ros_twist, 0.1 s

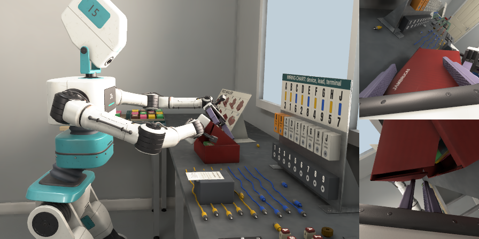R 510 195 131, 11 97 -20, -60 -9 -80, 21. L 628 243 119, 27 -88 -40, -58 -48 66, 126. Base. Camera 456 -1409 444, -2 99 -16, 100 3 1

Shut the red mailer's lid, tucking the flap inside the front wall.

right_twist: {linear: {x: -0.029, y: -0.002, z: -0.068}, angular: {x: -0.15, y: 0.86, z: -0.09}}
right_gripper: {position: 0.021}
left_twist: {linear: {x: -0.013, y: -0.005, z: -0.019}, angular: {x: 0.08, y: -0.28, z: -0.14}}
left_gripper: {position: 0.126}
cmd_vel: {linear: {x: 0.000, y: 0.000}, angular: {z: 0.00}}
